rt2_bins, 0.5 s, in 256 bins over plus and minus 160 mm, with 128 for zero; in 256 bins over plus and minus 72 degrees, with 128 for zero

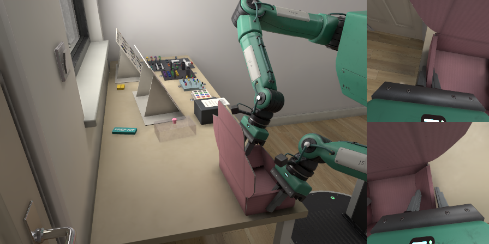R 584 13 55, 40 0 -92, 2 -100 1, 37. L 580 226 21, 54 1 -84, 0 -100 -1, 9. Base. Camera 930 758 625, -17 -86 -48, -98 21 -3

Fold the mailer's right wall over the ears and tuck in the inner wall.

0 126 119 124 116 110 130 203 128 128 128 128 128 128 255 128 128 128
